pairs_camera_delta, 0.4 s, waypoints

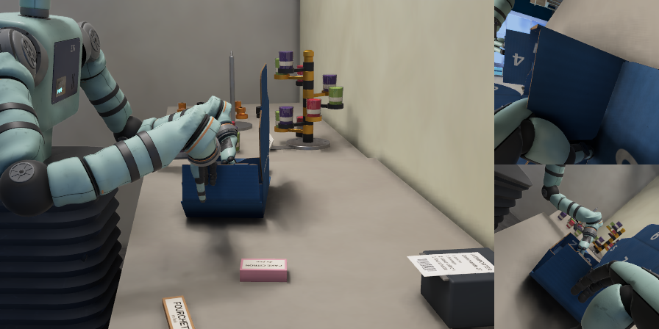R -83 47 1287, 4 87 50, 12 -50 86, 47, tips 13 10 105, 18 69 105, 3 70 105. L -12 40 1663, 52 84 16, 10 -24 96, 0, tips 14 -33 104, 17 -42 105, 5 -43 104. Base. Camera 464, -2 -97 -25

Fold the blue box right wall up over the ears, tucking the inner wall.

R: position x=+14 y=-1 z=+2 rotation rx=-0.1 ry=+0.3 rz=-0.2 grip=+1 thumb thumb_x=+0 thumb_y=+0 thumb_z=+0 index index_x=+0 index_y=+1 index_z=+0 middle middle_x=+0 middle_y=+0 middle_z=+0 | L: position x=+2 y=+10 z=+3 rotation rx=+0.0 ry=-0.1 rz=-0.7 grip=+1 thumb thumb_x=+4 thumb_y=-34 thumb_z=-20 index index_x=-2 index_y=+21 index_z=-12 middle middle_x=+0 middle_y=+8 middle_z=-4 | base forward=+0 left=+0 turn_left=+0.0
